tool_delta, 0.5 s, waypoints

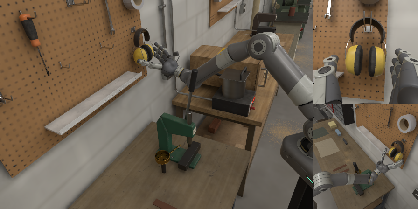R -84 465 1214, -82 -41 39, 44 -1 90, 152, tips 0 -93 175, 30 91 178, 0 90 178, -30 90 178. Camera 1007, -5 55 84, 100 9 0

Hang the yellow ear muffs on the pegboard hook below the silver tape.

R557507426500500500500t500500500i500500500m500501500r500501500
